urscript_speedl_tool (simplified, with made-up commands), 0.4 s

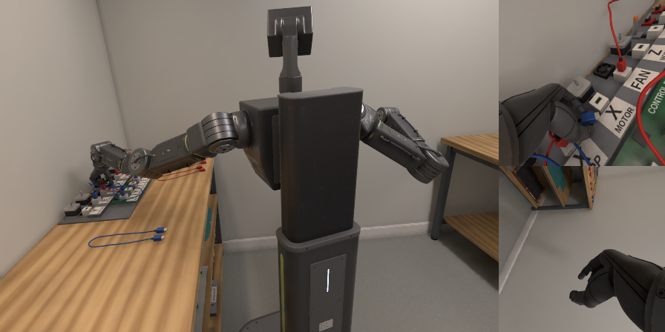R 508 388 1319, 35 70 63, -85 -4 52, 13, tips 13 21 104, 13 57 105, 5 37 62, -8 34 55, -18 33 50. L -647 495 1167, 18 96 20, 95 -12 -30, 16, tips 12 -19 104, 13 -60 106, 5 -37 62, -8 -34 56, -18 -33 50. Base. Camera 526, -2 36 93, 100 6 0

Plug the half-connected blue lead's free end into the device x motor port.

right: speedl(in_tool([0.000, 0.000, 0.000, 0.00, 0.00, 0.00]), a=5)
right: rq_move(213)
right: set_thumb([0.000, 0.000, 0.000])
right: set_index([0.000, 0.000, 0.000])
right: set_middle([0.000, 0.000, 0.000])
right: set_ring([0.000, 0.000, 0.000])
right: set_little([0.000, 0.000, 0.000])
left: speedl(in_tool([0.000, 0.000, 0.000, 0.00, 0.00, 0.00]), a=5)
left: rq_move(232)
left: set_thumb([0.000, -0.013, 0.000])
left: set_index([0.000, 0.020, -0.002])
left: set_middle([0.000, 0.000, 0.000])
left: set_ring([0.000, 0.000, 0.000])
left: set_little([0.003, -0.003, -0.003])
set_base([0.000, 0.000, 0.000])
